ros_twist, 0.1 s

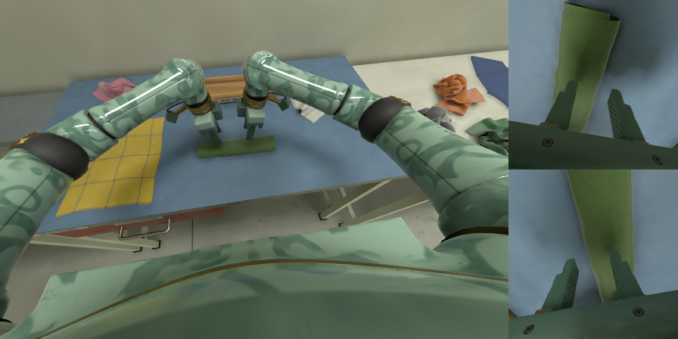R 514 -49 918, 1 17 -98, -100 -1 -1, 39. L 513 55 917, 0 -17 -99, 100 0 0, 38. Base. Camera 126 -10 1366, 47 -7 -88, -15 -99 0

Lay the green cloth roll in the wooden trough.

right_twist: {linear: {x: -0.032, y: -0.005, z: 0.028}, angular: {x: 0.00, y: 0.00, z: 0.00}}
right_gripper: {position: 0.055}
left_twist: {linear: {x: -0.024, y: 0.001, z: 0.029}, angular: {x: 0.00, y: 0.00, z: 0.00}}
left_gripper: {position: 0.055}
cmd_vel: {linear: {x: 0.000, y: 0.000}, angular: {z: 0.00}}
